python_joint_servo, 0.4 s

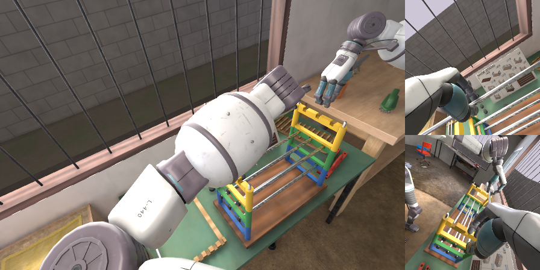R joints 67 60 -40 109 107 -85 -45, 574 -255 424, 0 3 -100, 1 100 3, 20, tips 22 39 153, 34 79 155, 9 79 154. L joints 102 49 -82 128 56 -89 78, 608 111 444, 3 1 -100, -100 -2 -3, 8, tips 22 -44 153, 34 -71 155, 9 -72 154. Torso joints 542. Base. Camera 211 444 918, 68 -30 -67, -51 -85 -13
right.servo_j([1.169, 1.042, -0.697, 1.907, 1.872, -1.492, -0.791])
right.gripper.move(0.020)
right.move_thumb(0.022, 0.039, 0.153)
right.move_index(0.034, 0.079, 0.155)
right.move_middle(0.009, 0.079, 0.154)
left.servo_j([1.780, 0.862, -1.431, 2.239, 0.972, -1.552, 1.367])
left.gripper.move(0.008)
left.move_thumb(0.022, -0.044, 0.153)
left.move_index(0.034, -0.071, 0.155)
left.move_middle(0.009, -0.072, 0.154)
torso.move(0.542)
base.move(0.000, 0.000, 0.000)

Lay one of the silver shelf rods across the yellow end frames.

right.servo_j([1.147, 1.150, -0.654, 1.795, 1.931, -1.549, -0.924])
right.gripper.move(0.019)
right.move_thumb(0.022, 0.038, 0.153)
right.move_index(0.034, 0.077, 0.155)
right.move_middle(0.009, 0.078, 0.154)
left.servo_j([1.769, 0.640, -1.466, 2.142, 0.911, -1.612, 1.473])
left.gripper.move(0.000)
left.move_thumb(0.024, -0.055, 0.149)
left.move_index(0.033, -0.065, 0.152)
left.move_middle(0.009, -0.067, 0.152)
